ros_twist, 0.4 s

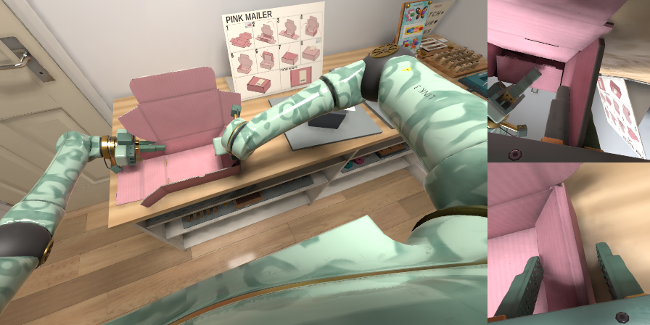R 508 -103 42, 58 3 -81, -4 -100 -6, 56. L 577 105 50, -4 -94 -34, 100 -4 -1, 2. Base. Camera 137 -23 524, 51 -19 -84, -34 -94 0

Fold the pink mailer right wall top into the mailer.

right_twist: {linear: {x: 0.001, y: 0.000, z: -0.002}, angular: {x: -0.02, y: 0.00, z: 0.00}}
right_gripper: {position: 0.056}
left_twist: {linear: {x: 0.000, y: 0.000, z: 0.000}, angular: {x: 0.00, y: 0.00, z: 0.00}}
left_gripper: {position: 0.000}
cmd_vel: {linear: {x: 0.000, y: 0.000}, angular: {z: 0.000}}
